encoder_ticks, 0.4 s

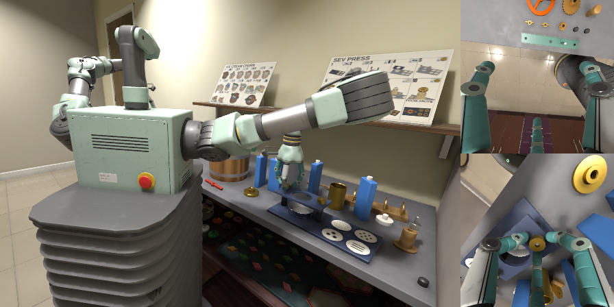R joints 47 123 -52 140 -102 87 -161, 183 -459 898, 0 0 -100, 93 -37 0, 35, tips 0 -25 147, 22 12 147, -22 12 147. L joints 128 32 -116 63 -105 126 -109, 559 292 1095, 0 0 -100, 0 -100 0, 142, tips 0 82 147, 71 -41 147, -71 -41 147. Torso joints 248. Base. Camera -539 -323 1213, 95 10 -28, 11 -99 4
2581,3445,1455,3646,892,3039,219,35,0,-25,147,22,12,147,-22,12,147,3507,2412,726,2760,856,3487,811,142,0,82,147,71,-41,147,-71,-41,147,248,0,0,2048

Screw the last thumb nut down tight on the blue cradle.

2580,3446,1456,3646,893,3039,220,19,0,-17,147,14,8,147,-14,8,147,3508,2412,726,2760,856,3487,811,142,0,82,147,71,-41,147,-71,-41,147,248,0,0,2048
